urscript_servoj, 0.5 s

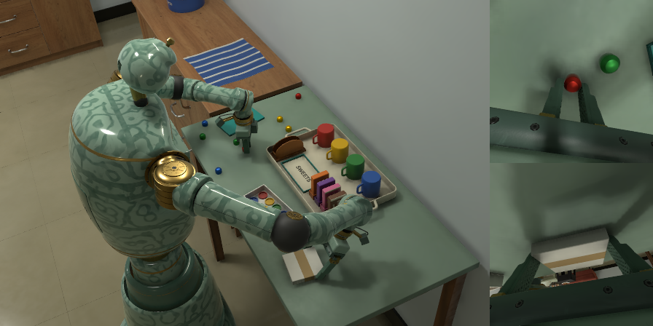R joints 92 58 -112 83 -107 111 -4, 389 -385 819, -56 10 -82, -18 -98 0, 98. L joints 57 38 -63 111 101 -122 72, 437 170 816, 0 0 -100, 53 85 0, 23. Torso joints 285. Base. Camera -92 -1236 2110, 25 69 -67, 90 -42 -10
servoj([1.5995, 1.0053, -1.9481, 1.4422, -1.8643, 1.9315, -0.0727]) # right
rq_move(27) # right
servoj([0.9906, 0.6617, -1.1010, 1.9298, 1.7591, -2.1309, 1.2631]) # left
rq_move(202) # left
set_torso([0.285])
set_base([0.000, 0.000, 0.0000])

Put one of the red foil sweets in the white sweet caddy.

servoj([1.7731, 1.0819, -1.8882, 1.6457, -1.8497, 1.9921, -0.0948]) # right
rq_move(32) # right
servoj([1.0854, 0.5896, -1.1341, 1.9912, 1.9153, -2.2679, 1.1120]) # left
rq_move(208) # left
set_base([0.000, 0.000, -0.0004])
